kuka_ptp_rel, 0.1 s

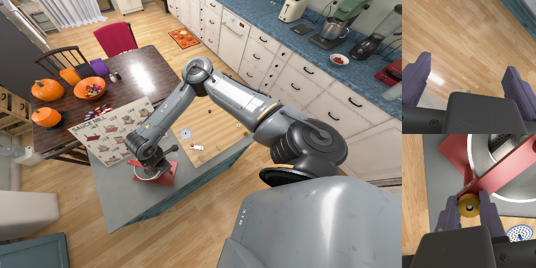R joints 86 27 -108 105 -72 -9 91, 421 -114 1061, 0 0 -100, 97 -24 0, 27. L joints -17 127 24 123 -72 31 141, 386 371 1331, 0 0 -100, 0 -100 0, 94. Torso joints 709. Base. Head -63 63. Camera 188 -56 1742, 20 -40 -89, -89 -45 0

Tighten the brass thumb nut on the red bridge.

R: PTP_REL {A1 -0.11, A2 -0.27, A3 0.02, A4 -0.65, A5 -0.13, A6 0.53, A7 10.86}
R: GRIP(0.1)
L: PTP_REL {A1 -0.11, A2 -0.03, A3 -0.03, A4 0.00, A5 0.08, A6 -0.14, A7 0.01}
SET_torso({t1 1.0})
